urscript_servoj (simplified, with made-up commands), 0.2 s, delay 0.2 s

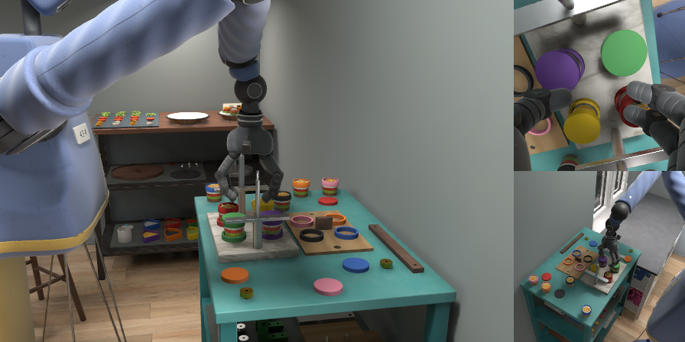R joints 123 28 -112 131 -67 18 25, 550 -66 120, -1 0 -100, -97 25 1, 59, tips 0 -42 171, 15 39 171, -15 40 172. Torso joints 615. Base. Camera 454 -1282 530, 9 96 -27, 100 -9 0
servoj([2.1387, 0.4912, -1.9589, 2.2857, -1.1667, 0.3169, 0.4376])
rq_move(156)
set_thumb([0.000, -0.042, 0.171])
set_index([0.015, 0.039, 0.171])
set_middle([-0.015, 0.040, 0.172])
set_torso([0.615])
set_base([0.000, 0.000, 0.0000])

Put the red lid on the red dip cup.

servoj([2.1353, 0.3548, -1.9638, 2.0671, -1.1586, 0.4006, 0.0597])
rq_move(147)
set_thumb([0.000, -0.044, 0.171])
set_index([0.015, 0.043, 0.173])
set_middle([-0.015, 0.044, 0.173])
set_base([0.000, 0.000, -0.0006])
